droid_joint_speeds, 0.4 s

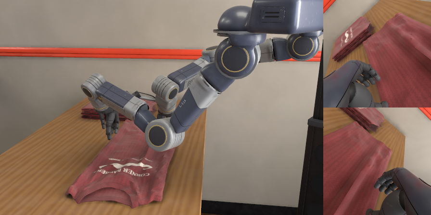R joints -26 77 -97 61 59 -107 143, 426 114 875, 2 1 -100, 57 -82 0, 47, tips 15 16 124, 21 77 125, 4 78 125, -13 78 122, -27 80 109. L joints 23 44 -15 65 43 -89 -59, 589 226 875, 0 0 -100, -57 82 0, 46, tips 15 -16 124, 21 -78 125, 4 -77 126, -12 -78 122, -28 -80 109. Torso joints 587. Base. Camera -335 941 1309, 66 -70 -28, -73 -68 0

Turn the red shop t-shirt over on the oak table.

[-0.05, -0.15, -0.04, -0.14, -0.10, 0.14, 0.00, 0.51, 0.000, 0.000, 0.000, 0.000, 0.000, 0.000, 0.000, 0.000, 0.000, 0.000, 0.000, 0.000, 0.000, 0.000, 0.000, -0.01, -0.09, 0.00, -0.13, -0.01, 0.17, -0.13, 0.51, 0.000, 0.000, 0.000, 0.000, 0.000, 0.000, 0.000, 0.000, 0.000, 0.000, 0.000, 0.000, 0.000, 0.000, 0.000, 0.000, 0.000, 0.000, 0.000]
